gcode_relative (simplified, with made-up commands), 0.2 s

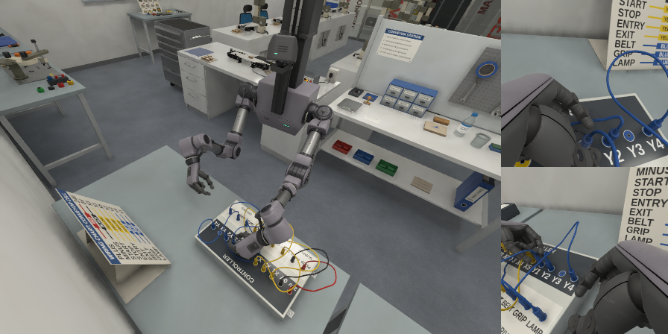R 610 -61 153, -20 68 -71, 98 15 -13, 11, tips 15 28 124, 22 65 126, 5 43 74, -11 40 66, -27 37 59. L 718 156 92, -27 -66 -71, -96 17 21, 12, tips 15 -27 125, 22 -66 125, 5 -43 76, -11 -40 66, -27 -38 59. Base. Camera 1106 406 936, -64 -35 -68, -52 85 6

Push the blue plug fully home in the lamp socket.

T2 G91 G1 X1.7 Y3.4 Z7.6 A0.0 B0.0 C0.0 S11.9
